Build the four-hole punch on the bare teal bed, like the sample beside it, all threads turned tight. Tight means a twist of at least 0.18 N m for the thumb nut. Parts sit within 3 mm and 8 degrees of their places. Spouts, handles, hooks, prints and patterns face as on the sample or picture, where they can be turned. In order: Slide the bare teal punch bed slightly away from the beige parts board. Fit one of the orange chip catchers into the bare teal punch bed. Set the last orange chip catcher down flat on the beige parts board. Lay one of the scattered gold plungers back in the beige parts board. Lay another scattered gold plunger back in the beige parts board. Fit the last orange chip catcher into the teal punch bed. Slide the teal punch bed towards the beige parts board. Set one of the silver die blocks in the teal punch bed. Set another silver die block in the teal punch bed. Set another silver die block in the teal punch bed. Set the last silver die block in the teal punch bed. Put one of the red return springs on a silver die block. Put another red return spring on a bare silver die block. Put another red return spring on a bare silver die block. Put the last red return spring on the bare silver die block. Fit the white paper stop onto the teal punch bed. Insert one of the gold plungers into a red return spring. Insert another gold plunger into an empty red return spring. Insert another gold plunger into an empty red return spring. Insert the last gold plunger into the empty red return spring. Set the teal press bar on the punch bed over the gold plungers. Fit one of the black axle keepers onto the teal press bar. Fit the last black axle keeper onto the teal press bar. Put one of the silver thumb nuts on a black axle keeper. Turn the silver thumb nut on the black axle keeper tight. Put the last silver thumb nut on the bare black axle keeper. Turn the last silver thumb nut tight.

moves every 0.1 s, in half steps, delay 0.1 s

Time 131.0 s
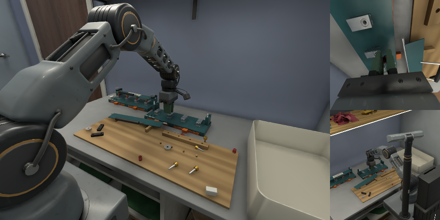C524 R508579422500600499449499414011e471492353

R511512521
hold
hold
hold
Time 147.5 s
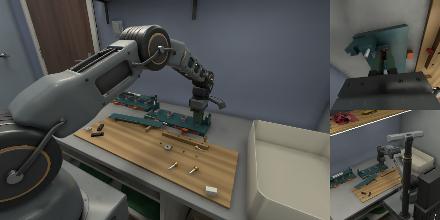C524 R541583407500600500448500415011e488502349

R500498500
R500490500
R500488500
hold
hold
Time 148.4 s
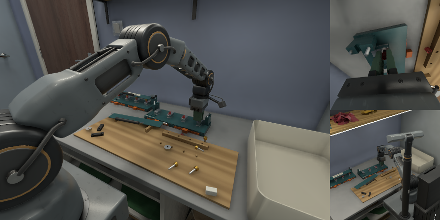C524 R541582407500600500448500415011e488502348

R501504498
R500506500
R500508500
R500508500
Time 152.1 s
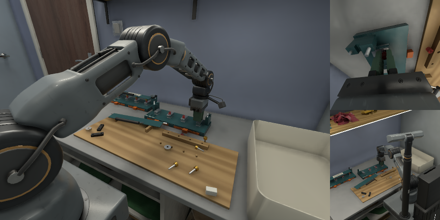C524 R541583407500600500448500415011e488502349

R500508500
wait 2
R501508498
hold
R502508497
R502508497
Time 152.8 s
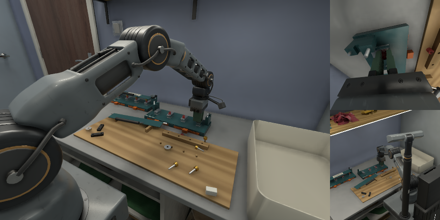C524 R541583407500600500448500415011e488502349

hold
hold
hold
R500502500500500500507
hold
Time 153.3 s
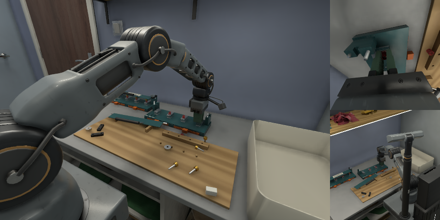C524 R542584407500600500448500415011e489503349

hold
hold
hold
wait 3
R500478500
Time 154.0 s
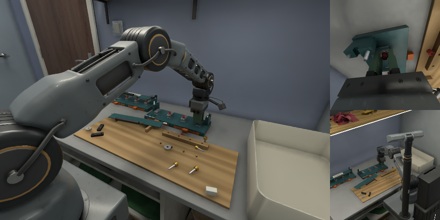C524 R542584407500600500448500415018e489503349

R498456499500496500504
R493446492500474500500
R486454486500452500500
R476470476500442500500
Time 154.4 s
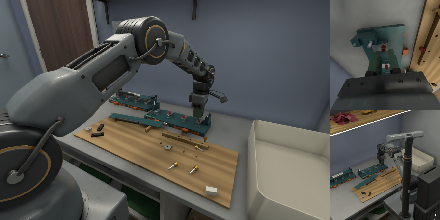C524 R541576406500600500460500409022e487499347

R468486470500442500500
R466496466500442500500
R464502464500440500500
R463506466499440502500
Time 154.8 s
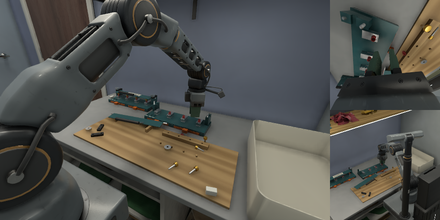C524 R534573399500600500503500400022e482489342

R463510466497440500500
R466514466500442500500
R468516467500442500500
R473518473500442500500
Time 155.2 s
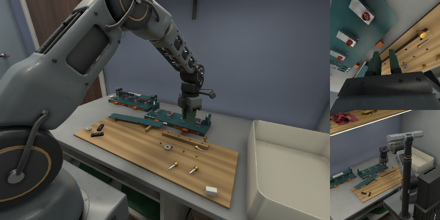C524 R526575392500600500546500411022e478482338

R479522481500440500500
R487522487499442502500
R494518495499446502500
R497510498500466500500
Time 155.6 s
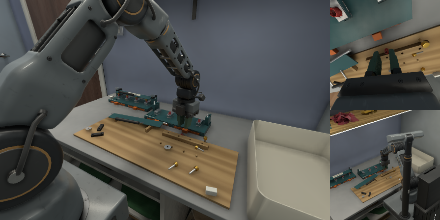C524 R522580388500600500580500439022e477480336

hold
R500500500500498500500
hold
hold
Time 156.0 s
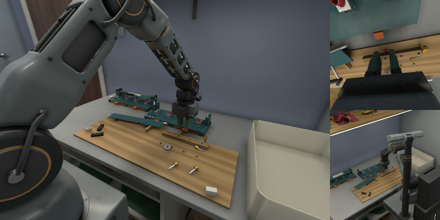C524 R522581388500600500586500448022e477480337

R502522501
R502544501
R502548501
R500534500
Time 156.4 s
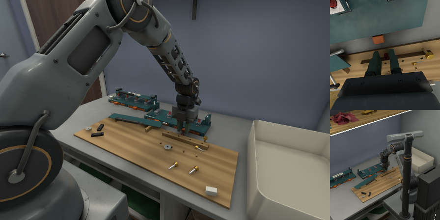C524 R522587388500600500586500448022e478482338

R500520500
hold
hold
R500498500500500500487
hold
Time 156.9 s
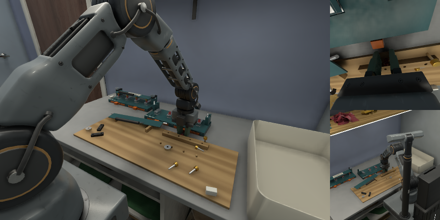C524 R522590388500600500585500448022e480485340

R500500500
hold
hold
hold
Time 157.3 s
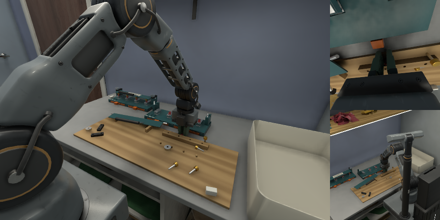C524 R522590388500600500585500448011e480485340

hold
R500500500500500500497
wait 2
R500476500
R496452505
R486432524500504500500
R476428547500508500500
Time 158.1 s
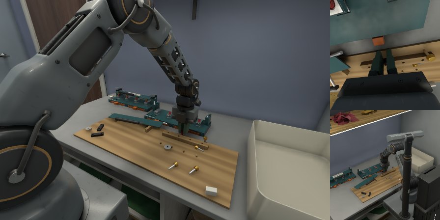C524 R522585389500600500585500448011e478482338

R464436568500508500500
R456456582500508500500
R451470591500510500500
R448476594500510500500
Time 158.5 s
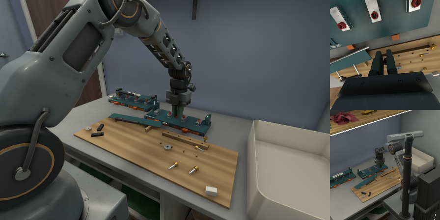C524 R515572402500600500582500443011e472481341

R448480594500510500500
R450486593500508500500
R450492593500508500500
R451502588500508500500
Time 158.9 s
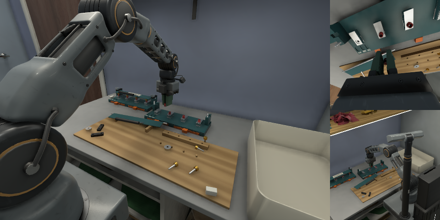C524 R504568423500600499578499437011e468488351

R458530576
R469556555503502500500
R485564529
R497554510
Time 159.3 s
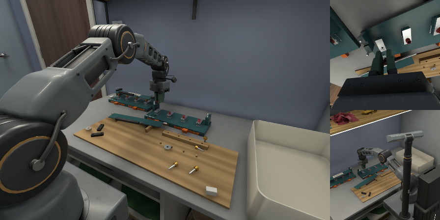C524 R495573439501600499575499434011e466502362

R502530501
hold
hold
hold
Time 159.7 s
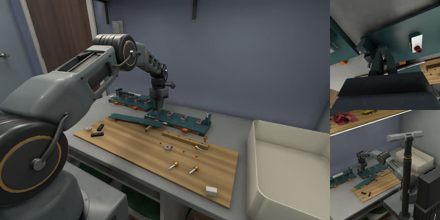C524 R494581440501600500575499434011e466506364

hold
hold
R500504500
R500508500
R500510500
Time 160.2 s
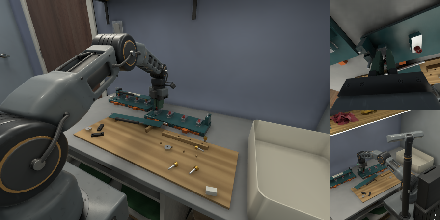C524 R494581440501600500575499434011e466506364

R500508500
R500508500
R500508500
R501510498
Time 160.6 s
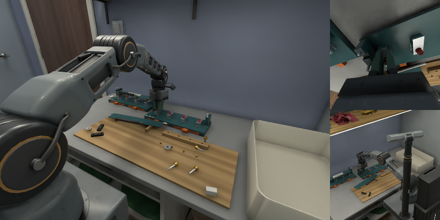C524 R494583440501600500575499434011e466507364

R501508498
R500504500
hold
hold
R500500500
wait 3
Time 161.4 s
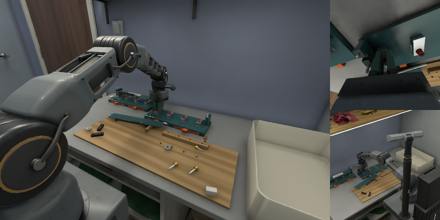C524 R494584440501600500575499434011e466507364

R500500500500500500507
hold
hold
hold
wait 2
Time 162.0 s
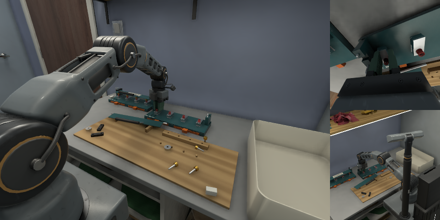C524 R494584440501600500575499434018e466507364

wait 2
R500476500
R501450498500498500520
R504426485500496500500
R510420467500492500500
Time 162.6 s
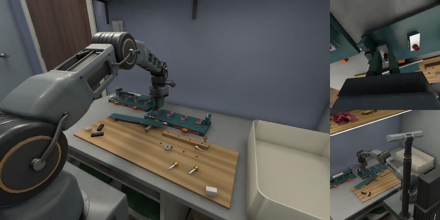C524 R494577439501600500576499435018e466505363

R521442435500490500500
R528474410500490500500
R531498400499490502500
R533504396499490502500
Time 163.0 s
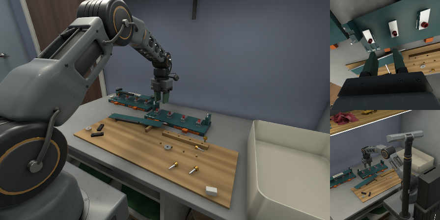C524 R499567424501600500580500440038e466489353

R533506396498490499500
R532506398498490499500
R532508398499488502500
R533508396499488502500
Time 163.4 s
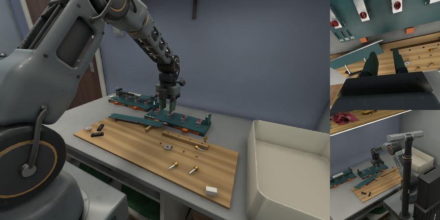C524 R506568402500600500585500447038e467478340

R532508398498490499500
R532508398498490499500
R532508398500490500500
R533510396500490500500
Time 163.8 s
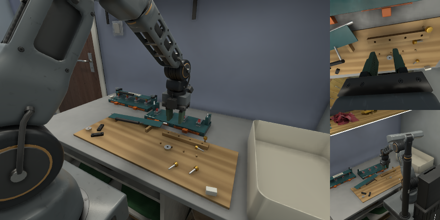C524 R513570379500600500589500454038e468471328

R532510398498490499500
R533510396497490500500
R532510398499490502500
R532512398500490500500
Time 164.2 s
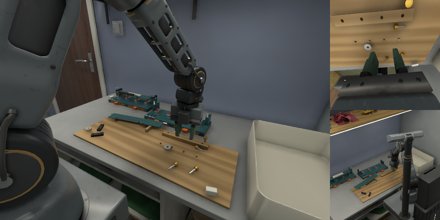C524 R520572357500600500592500461038e469467318

R533512396498490499500
R535512398498490499500
R533514396498490499500
R531516402498490499500
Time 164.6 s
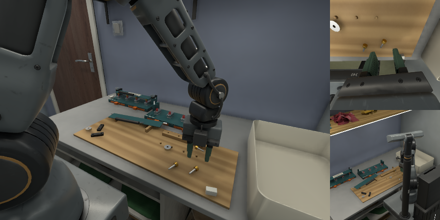C524 R527575334500600500595500469038e470466310

R525520423499490502500
R521524445499490502500
R512518471498494499500
R505506491
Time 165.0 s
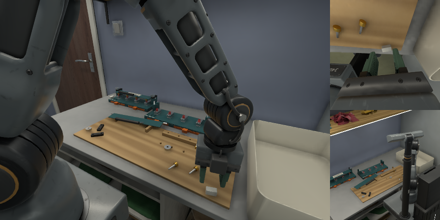C524 R532579319499600500597501476038e475467305

hold
hold
hold
R500500500
R500512500
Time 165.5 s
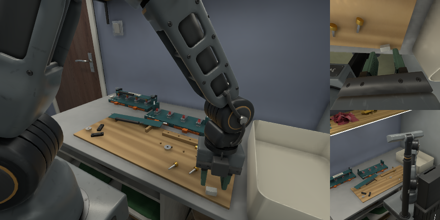C524 R532580319500600500597500476038e476467305

R500534500
R500546500
R500542500
R500528500
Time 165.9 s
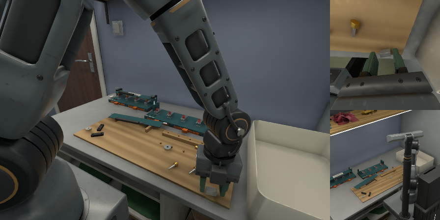C524 R532587319500600500597500476038e480470306

R500512500
hold
R500500500
R500500500500500500483
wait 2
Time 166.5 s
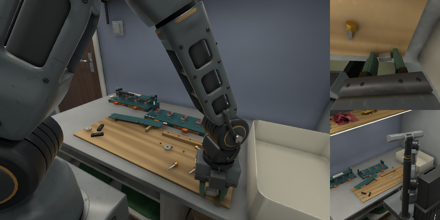C524 R532589319500600500597500476038e482471307

hold
hold
hold
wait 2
R500476500
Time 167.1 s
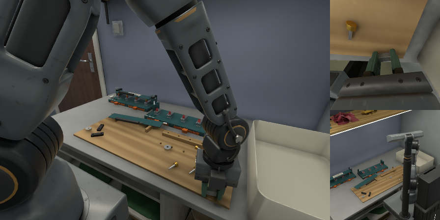C524 R532589319500600500597500476027e482471307

R498452506500498500500
R486442530500488500500
R474444559500476500500
R464464581500470500500
